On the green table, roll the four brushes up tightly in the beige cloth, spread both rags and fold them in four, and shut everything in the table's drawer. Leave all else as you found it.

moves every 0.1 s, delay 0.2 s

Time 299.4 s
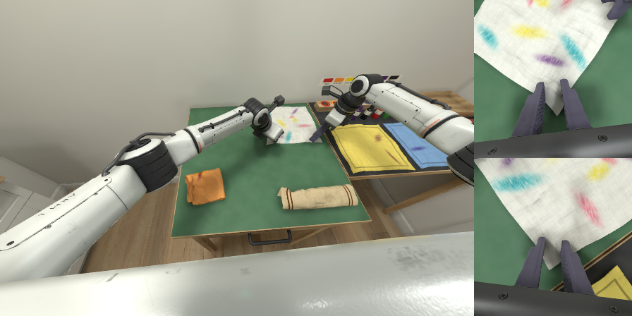C554 R584628370486598514565499576024e610554288 L538627369539583539570500429022e458561292 E494554

hold
R499501500500500500497 L500502499500500500497
R499501499 L501502498
R498500498500500500497 L502502497500500500497
R498501498 L502502497
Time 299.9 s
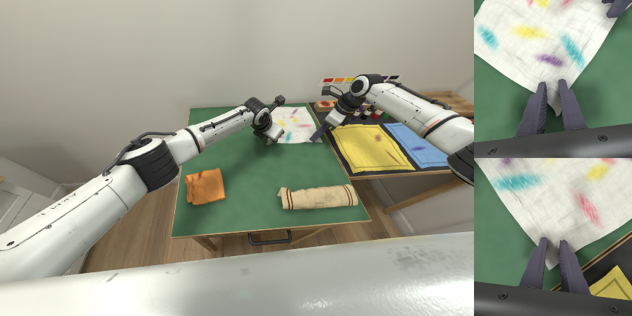C554 R584628370486598514565499576019e610554288 L539627369539584539570500429019e458561292 E494554

R499501499499500500497e500496501 L501502499499499500497
hold
hold
hold
R499500499500500500497 L500502499500500500497
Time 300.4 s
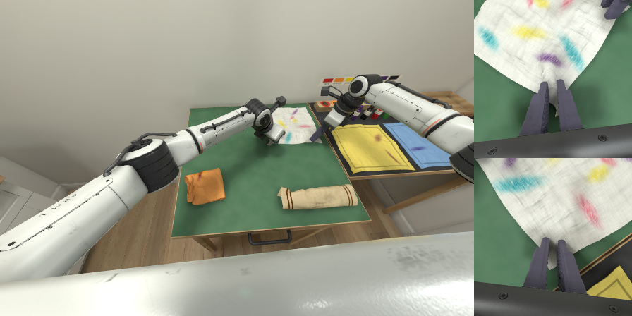C554 R583628370486598513565499576013e610553288 L539627368539584539571500429013e458561292 E494554

R499500498 L501502498
R499501498500500500497 L502502497500500501497
R499501499
R499500499500500501497 L501502499499500500497
hold
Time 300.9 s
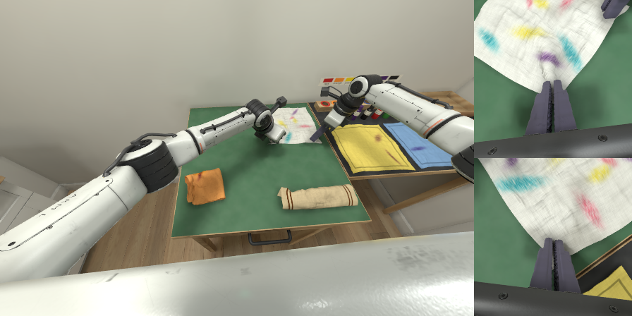C554 R583628369486598513565499576004e611553288 L540627367539583539571500429005e458561292 E494554

R499501500500500500500
hold
R500500500
R501497500498500498500 L500502499500500500507
R502493501497500496500
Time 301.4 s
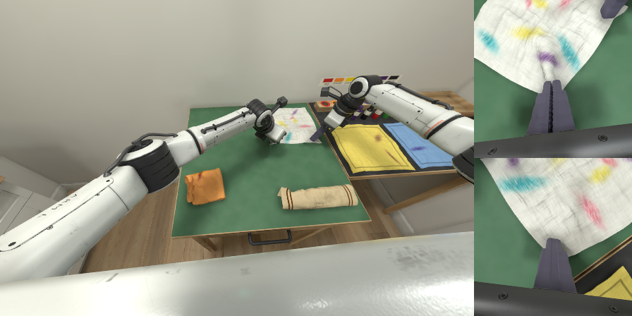C554 R582628369485598514566499576000e611553287 L540627367539584539571500429002e458561291 E494554

R501491501496500495500 L499502500
R502492500496500495500
R501495500497500497500
hold
hold
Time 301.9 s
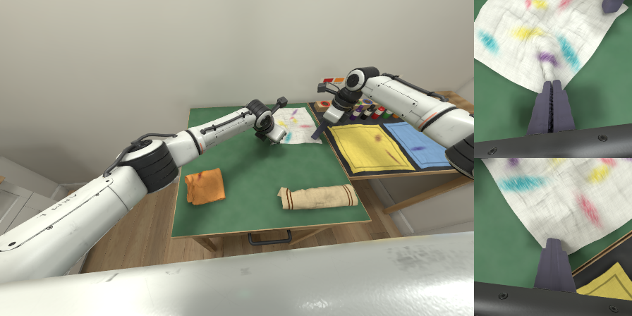C554 R583624369492599508565499576000e607551291 L540627367539583539570500429003e458561291 E494554

R500501500
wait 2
R502500500498500498536
R503500501497500496500
R503500502496500495500
R503499501496500495500
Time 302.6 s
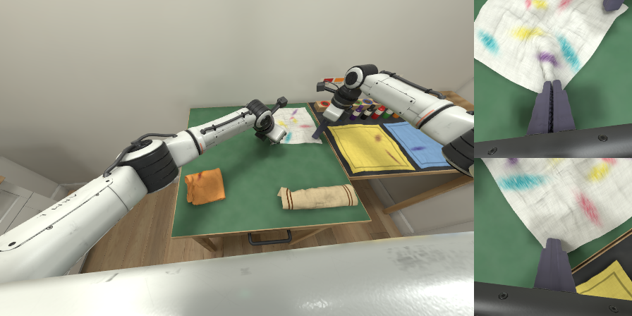C554 R584624369495600505565500576000e605551293 L540627367539583539570500429003e458561291 E494554

hold
R501500500499500499500
hold
hold
hold
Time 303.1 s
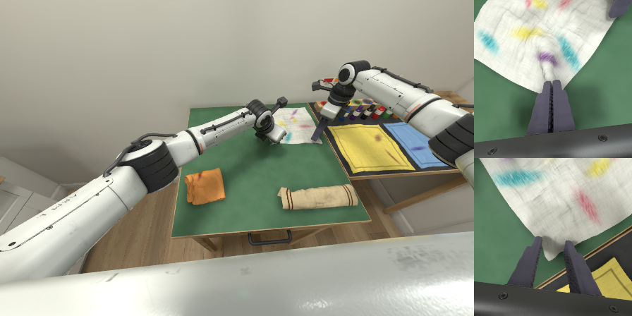C554 R585624369500600500565499576036e602550296 L540627367539583539570500429003e458561291 E494554

hold
R498503502
R497506502
R497508502
R497507502
R498506501
R500505500
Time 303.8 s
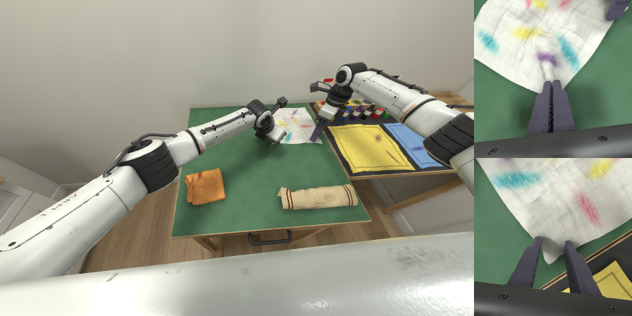C554 R584626370500600500565500576036e600551297 L540627367539583539570500429003e458561291 E494554

R501505500
R500504500
hold
R500501500
hold
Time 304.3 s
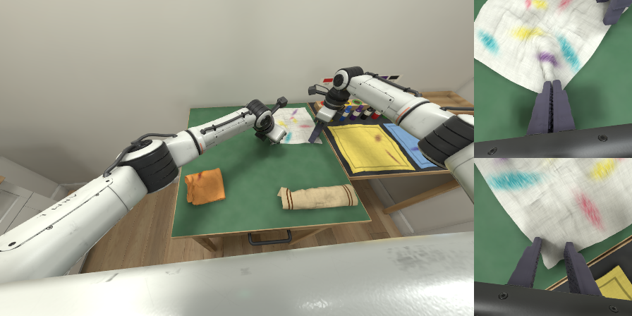C554 R584629370500600500565499576036e600552297 L540627367539583539570500429003e458561291 E494554

hold
R499501499500500500497
hold
R499501499
R499501498
R499501499500500500497
hold
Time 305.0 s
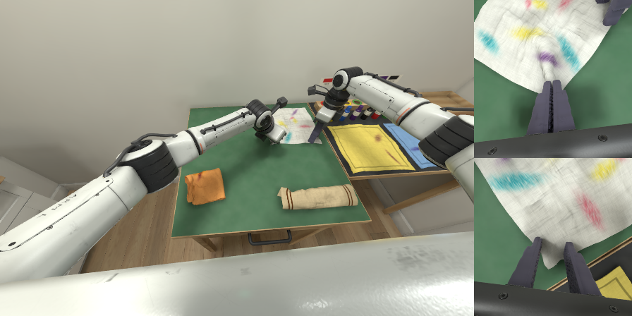C554 R583629369500600501565499576033e600552296 L540627367540583539570500429003e458562291 E494554

R500501500500500500497
hold
R500501500500500500497
hold
hold
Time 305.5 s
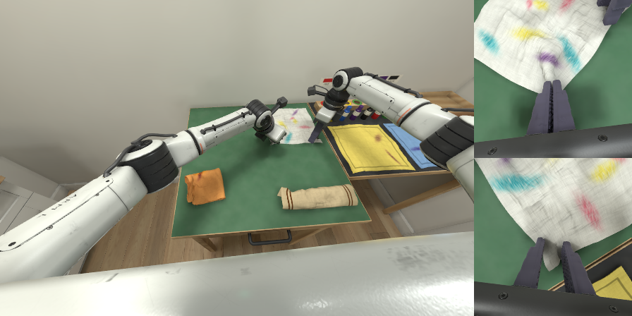C554 R583629369500600501565499576024e601552296 L540627367540583539570500429003e458562291 E494554

R500501500500500500497
R499501499
R498501498500500500497
R498501498
R499501499500500500497
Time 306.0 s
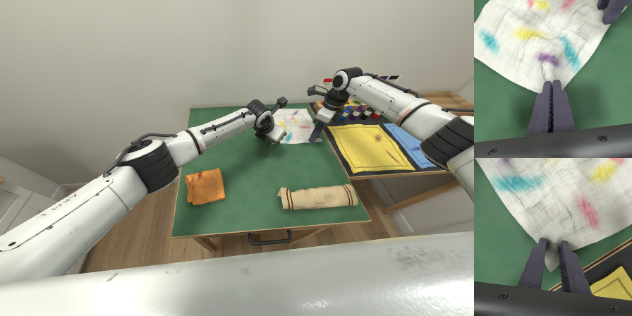C554 R582629369500600501565499576018e601552296 L540627367540583539570500429003e458562291 E494554

hold
R500501500500500500497
hold
hold
R499501499500500500497
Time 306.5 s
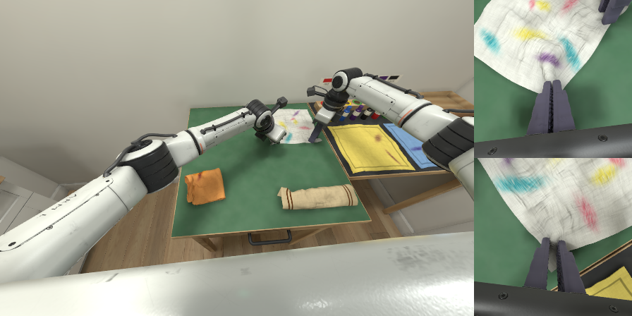C554 R582629368500600501565499576012e601552296 L540627367540583539570500429003e458562291 E494554

R498501498
R499502498500500500497
hold
R500501500499500500497
hold
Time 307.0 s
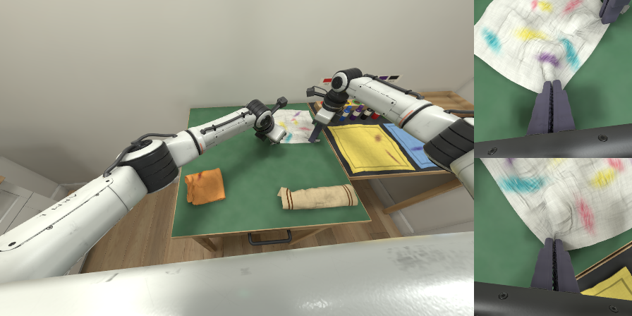C554 R581629367500600501565499576003e602553295 L540627367540583539570500429003e458562291 E494554

hold
R499497500501500501507 L498499500
R499491500503500503500 L497495499
R499487499503500504500 L497490498
R497485499503500504500 L497486498
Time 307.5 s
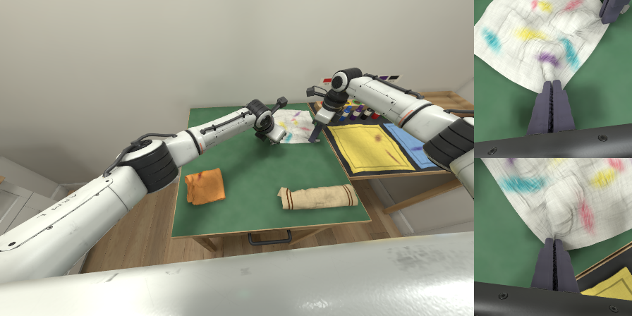C554 R581628367499600502565499576002e604552294 L540627367539584539571500429003e457561292 E494554

R496483499503500503500 L495485497
R496481498503500503500 L494484497
R495478497503500505500 L493481495499499501500
R493475494504500506500 L492477493
R490472490505500506500 L489472490499498501500
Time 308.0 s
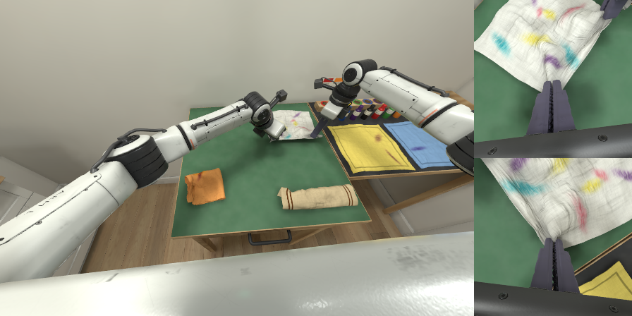C554 R579618366492599508565499576003e610550289 L537618365539584539571500429003e451559294 E494554

R487469487505500506500e519489484 L487469487e479488506
R485467485505500507500 L485467486499498501500e477486505
R484466484505500507500 L485467484e479487504
R485468482504499506500 L486467483499498501500e482487503
R485470482504499506500 L486468483499498501500
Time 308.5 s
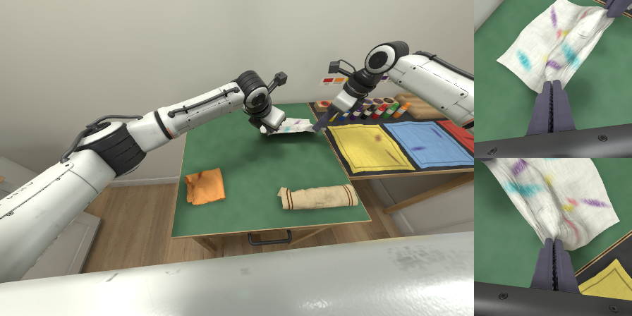C554 R573601360481596518566499575003e620544280 L530602359536584539573500432003e439553297 E494554

R486471482 L486470482
R487472480 L487472481
R487472479 L487473480
R487473478 L487473479
R488473477 L488473477
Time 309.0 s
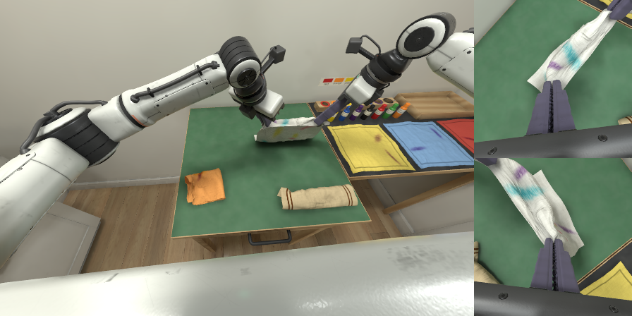C554 R565585349475594523565499576003e625540275 L522585349535585540575500434003e430547297 E494554

R488474475500500501500 L488474475
R488476475 L488475475
R488478475 L489478475
R490480475 L490480475e492486500
R491482475e502492498 L491482476
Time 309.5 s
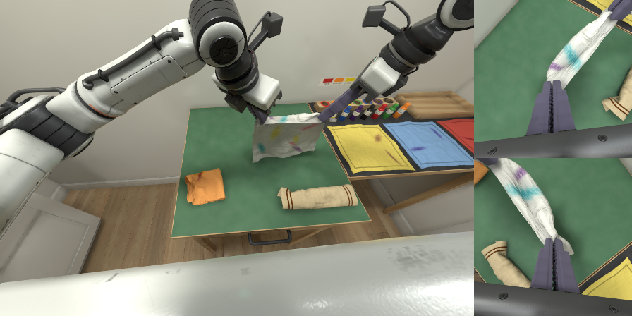C554 R558570336474594524566499575003e626536273 L515570335535585540575500433003e423542297 E494554

R492484475 L492484476
R493485475 L493486476
R493488476 L494487476
R494489476 L494489475
R495490475 L495490475
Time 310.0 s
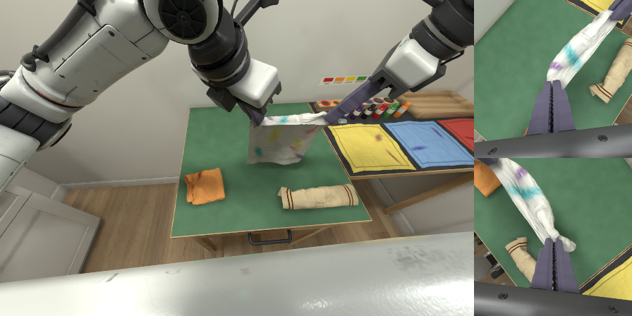C554 R553560322474594524566499575003e627532271 L511560322535585539575500433003e420536297 E494554

R496492476 L496492477e498487500
R498496486 L498496486e498489499
R500499496
hold
hold
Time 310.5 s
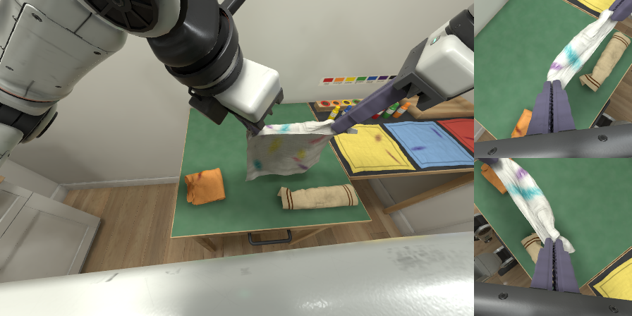C554 R551556311474594523566499576003e628530269 L509556311535585540575500433003e419532297 E494554

hold
hold
L500500500
hold
hold
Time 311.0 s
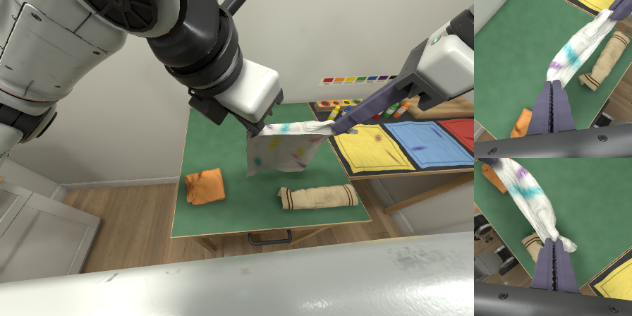C554 R551556311474594523565500576003e628530269 L509556311535585539575500433003e419532297 E494554

hold
hold
hold
hold
hold
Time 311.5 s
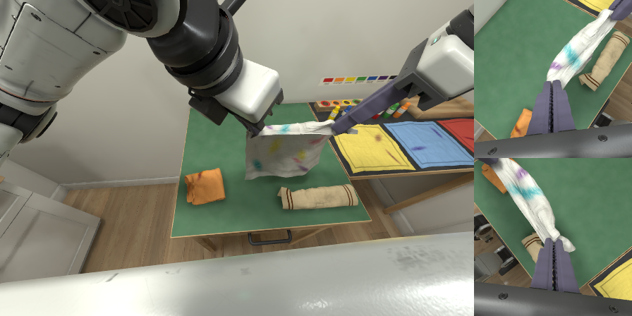C554 R551557311474594523565500576003e628530269 L509556311535585539575500433003e419532297 E494554

hold
hold
hold
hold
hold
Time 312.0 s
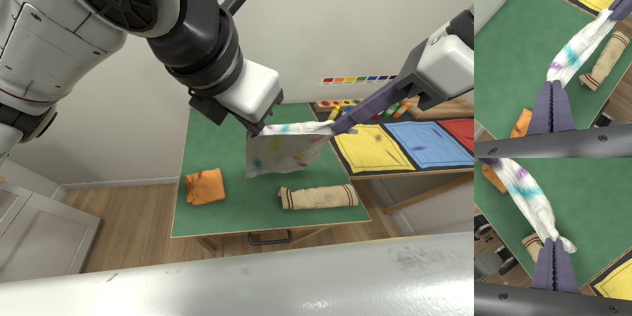C554 R551556311474594523565500576003e628530269 L509556311535585539575500433003e419532297 E494554

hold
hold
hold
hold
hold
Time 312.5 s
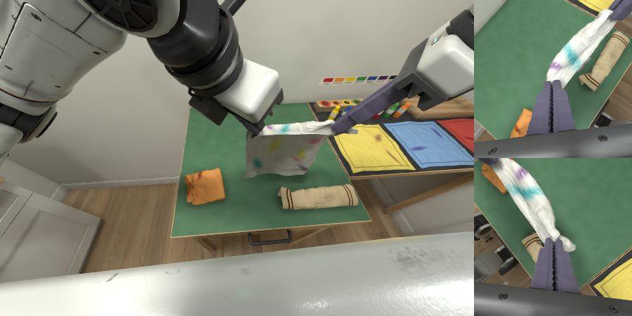C554 R551556311474594523565500576003e628530269 L509556311535585539575500433003e419532297 E494554

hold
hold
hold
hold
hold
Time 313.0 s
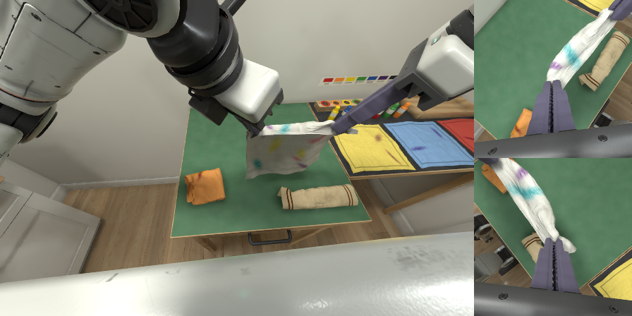C554 R551556311474594523565500576003e628530269 L509556311535585539575500433003e419532297 E494554

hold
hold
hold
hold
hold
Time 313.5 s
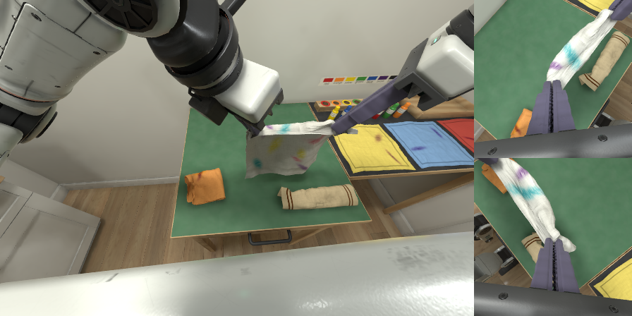C554 R551556311474594523565500576003e628530269 L509556311535585539575500433003e419532297 E494554

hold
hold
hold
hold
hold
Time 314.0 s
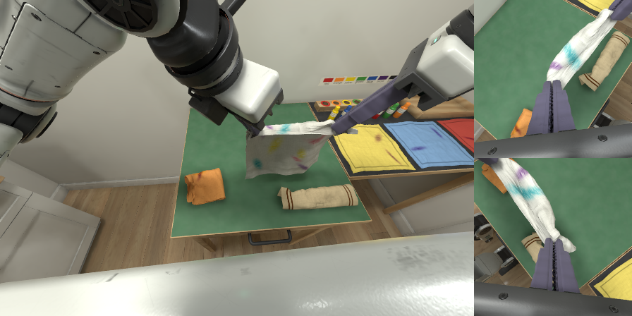C554 R551556311474594523565500576003e628530269 L509556311535585539575500433003e419532297 E494554

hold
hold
R502508500 L503503499
R504516500 L506506498
R505519501 L507509498
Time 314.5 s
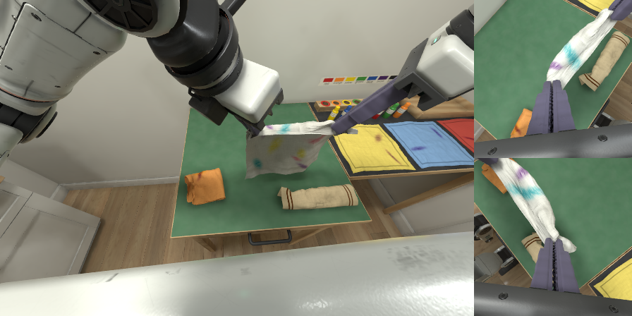C554 R552558312474594523565500576003e629531268 L509557311535585539575500433003e419532297 E494554

R505519501 L506509499
R504519502 L504509499
R503518502 L503510499
R502517502 L503511500
R502516502 L502512500
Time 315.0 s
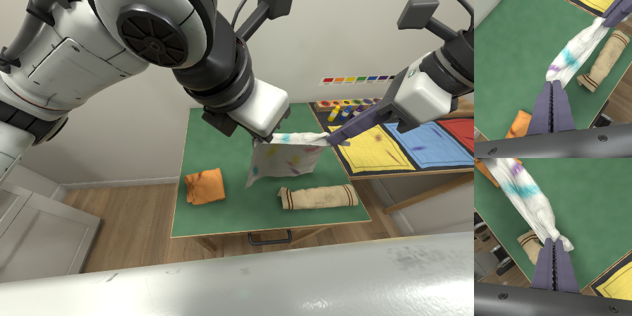C554 R554568312474594523565500576003e632533261 L512562310535585539575500433003e421535297 E494554

R501516503 L500513502
R500515505 L499513505
R499515508 L499514508
R499515510 L499515510
R499514511 L499516511
